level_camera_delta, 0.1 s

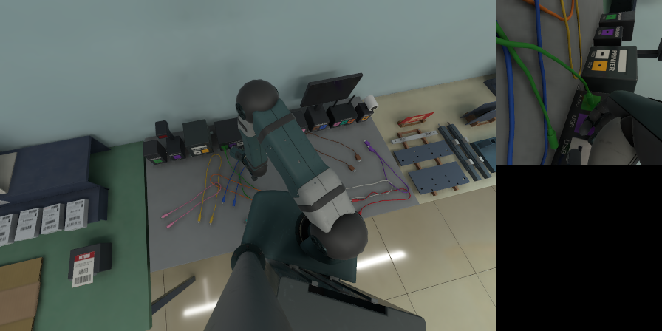R -37 866 428, 17 69 70, -97 0 24, 13, tips 17 28 106, 17 67 107, 7 44 74. Base. Head 15 69. Camera 903, 0 93 36, 100 0 0

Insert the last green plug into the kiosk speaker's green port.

R496505501500499500501t500499500i500500500m500500500 B500500500 E499500
